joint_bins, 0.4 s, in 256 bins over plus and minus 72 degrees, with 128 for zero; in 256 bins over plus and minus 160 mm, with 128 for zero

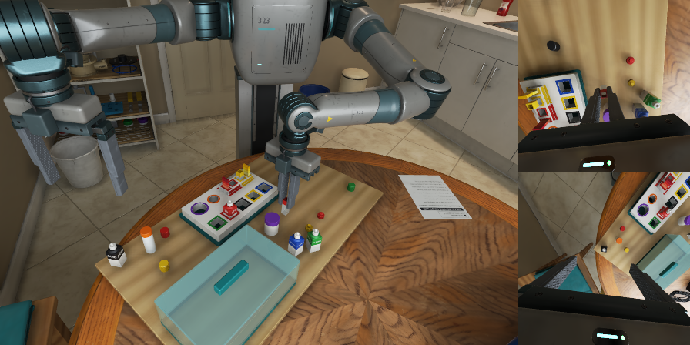R joints 93 57 -78 80 89 -104 44, 647 -480 1014, 0 0 -100, 35 94 0, 128. L joints 78 9 -88 94 79 -91 35, 556 -62 825, 0 0 -100, 77 64 0, 16. Torso joints 654. Camera 1129 -252 1382, -78 15 -61, 17 99 3

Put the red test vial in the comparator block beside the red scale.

128 128 128 128 128 128 128 255 133 112 133 130 134 120 145 15 128
